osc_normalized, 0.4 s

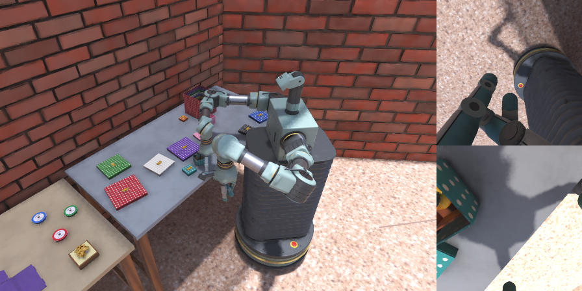R 444 13 853, -6 6 -100, -73 67 9, 142, tips 0 -82 146, 71 41 147, -71 41 147. L 402 422 1085, 0 0 -100, 69 -72 0, 32, tips 0 -34 130, 16 -14 157, -15 -7 155. Base. Camera 487 1148 1936, -6 -76 -64, -100 9 -1

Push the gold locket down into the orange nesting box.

[-0.022, 0.019, 0.002, 0.000, 0.000, 0.000, -1.00, 0.000, 0.000, 0.000, 0.000, 0.000, 0.000, 0.000, 0.000, 0.000, 0.000, 0.000, 0.000, 0.000, 0.000, 0.000, 0.54, 0.000, 0.000, 0.000, 0.000, 0.000, 0.000, 0.000, 0.000, 0.000, 0.000, 0.000, 0.000]
